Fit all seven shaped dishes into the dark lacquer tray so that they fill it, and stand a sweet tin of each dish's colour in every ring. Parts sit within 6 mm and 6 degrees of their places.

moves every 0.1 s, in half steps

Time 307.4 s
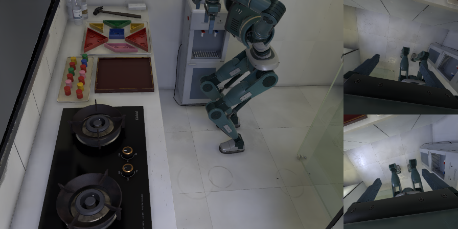C542 R549683686500600500491500600110e566641758 L559684618500600501493499600110e621641577

hold
B501500503
B505501511
B511502522
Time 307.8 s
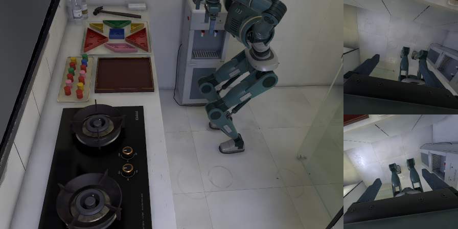C542 R548683684500600499489501599110e564641757 L560684617499600500491500600110e621641576

B517503534
B522504545
B526505553
B530506561
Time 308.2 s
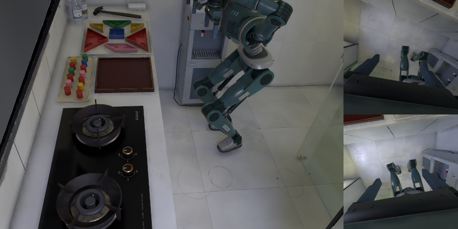C542 R540683668500600500476500597110e548641745 L561684603499600500477499597110e627641573

B532507567
B535507574
B537508578
B538508578
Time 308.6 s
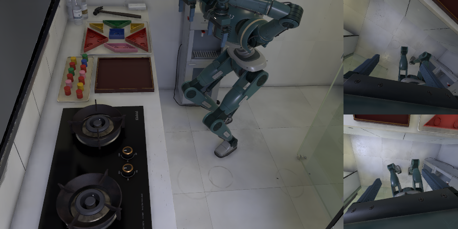C542 R532683642500600500455500589110e524641720 L567684584499600500456499590110e638641568

B538508579
B537508577
B536508575
B533507569
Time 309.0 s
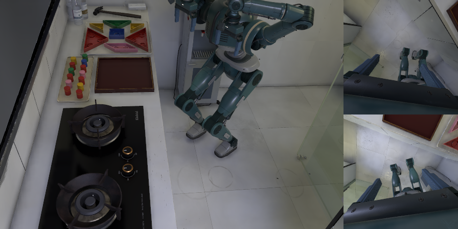C542 R530683614500600500436500576110e504641687 L578684565499600500437499577110e650641567

B531507565
B527506557
B523505548
B518503538
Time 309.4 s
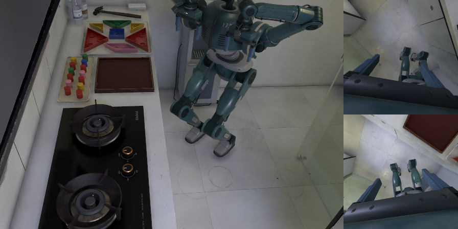C542 R533683594500600500424500565110e495641660 L588684554499600500425499566110e660641567

B513502527
B508501516
hold
hold
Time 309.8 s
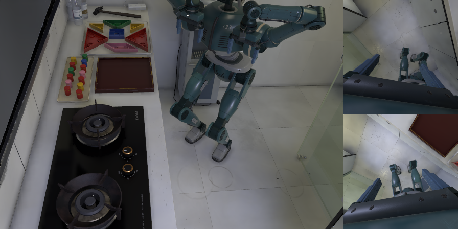C542 R534683590500600500421500562110e493641651 L590684551499600500422499563110e663641567

hold
hold
hold
R487514518500504500460
